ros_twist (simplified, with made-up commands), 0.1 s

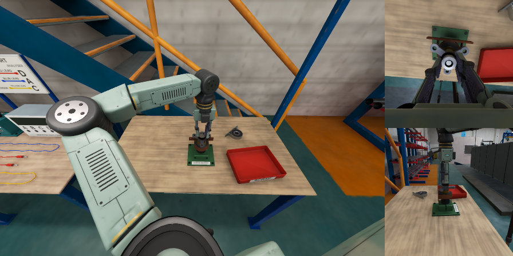R 623 -216 176, 0 0 -100, -26 -97 0, 31. Base. Camera 234 -28 601, 69 -25 -68, -34 -94 0

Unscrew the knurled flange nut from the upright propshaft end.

twist: {linear: {x: 0.000, y: 0.000, z: 0.000}, angular: {x: 0.01, y: 0.01, z: 2.20}}
gripper: {position: 0.022}
cmd_vel: {linear: {x: 0.000, y: 0.000}, angular: {z: 0.00}}
